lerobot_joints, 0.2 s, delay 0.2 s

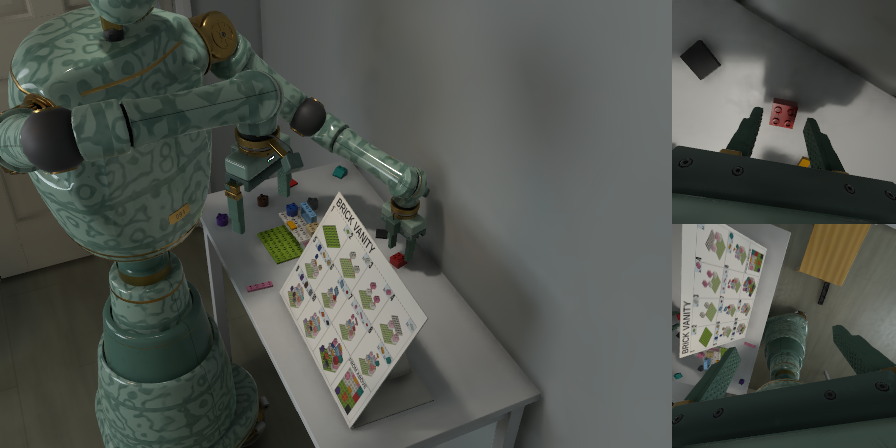R joints 126 24 -105 88 -96 109 -154, 465 -103 511, 0 0 -100, 0 -100 0, 110. L joints 31 34 -26 61 69 -95 104, 464 415 45, -1 1 -100, 96 -29 -1, 49. Torso joints 418. Base. Camera 1123 -869 1302, -43 64 -63, 83 56 2
{"right_j1.pos": 125.6, "right_j2.pos": 23.6, "right_j3.pos": -105.4, "right_j4.pos": 88.3, "right_j5.pos": -96.2, "right_j6.pos": 108.9, "right_j7.pos": -154.4, "right_grip.pos": 100, "left_j1.pos": 30.6, "left_j2.pos": 34.0, "left_j3.pos": -25.8, "left_j4.pos": 60.5, "left_j5.pos": 69.4, "left_j6.pos": -94.7, "left_j7.pos": 103.9, "left_grip.pos": 45, "t1.pos": 417.6, "forward.pos": 0.0, "left.pos": 0.0, "turn_left.pos": 0.0}

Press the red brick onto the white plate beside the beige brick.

{"right_j1.pos": 125.5, "right_j2.pos": 23.6, "right_j3.pos": -105.4, "right_j4.pos": 88.3, "right_j5.pos": -96.2, "right_j6.pos": 108.9, "right_j7.pos": -154.4, "right_grip.pos": 100, "left_j1.pos": 30.8, "left_j2.pos": 32.7, "left_j3.pos": -26.2, "left_j4.pos": 57.6, "left_j5.pos": 67.7, "left_j6.pos": -91.9, "left_j7.pos": 102.8, "left_grip.pos": 45, "t1.pos": 417.6, "forward.pos": 0.0, "left.pos": 0.2, "turn_left.pos": 0.0}
